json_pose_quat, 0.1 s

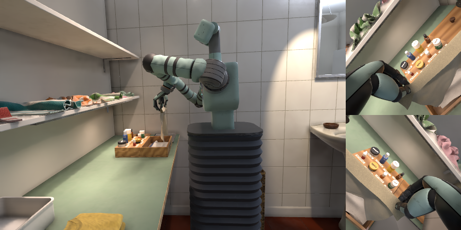R 339 -342 295, -11 0 -99, 99 0 -11, 0, tips 13 37 102, 16 48 105, 4 47 104. L 338 -153 294, -11 0 -99, -99 0 11, 0, tips 13 -39 102, 17 -47 105, 3 -45 104. Base. Camera 118 1171 438, 11 -99 -14, -99 -10 -4
{"right": {"position": [0.339, -0.342, 0.295], "rotation": [0.039, -0.705, -0.708, 0.039], "gripper": 0.000, "thumb": [0.013, 0.037, 0.102], "index": [0.016, 0.048, 0.105], "middle": [0.004, 0.047, 0.104]}, "left": {"position": [0.338, -0.153, 0.294], "rotation": [0.040, 0.706, -0.706, -0.041], "gripper": 0.000, "thumb": [0.013, -0.039, 0.102], "index": [0.017, -0.047, 0.105], "middle": [0.003, -0.045, 0.104]}, "base": [0.000, 0.000, 0.000]}

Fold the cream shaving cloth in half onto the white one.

{"right": {"position": [0.334, -0.341, 0.281], "rotation": [0.044, -0.701, -0.710, 0.043], "thumb": [0.017, 0.062, 0.087], "index": [0.017, 0.028, 0.095], "middle": [0.004, 0.039, 0.100]}, "left": {"position": [0.334, -0.150, 0.280], "rotation": [0.044, 0.709, -0.703, -0.046], "thumb": [0.017, -0.063, 0.088], "index": [0.017, -0.028, 0.095], "middle": [0.004, -0.037, 0.100]}}
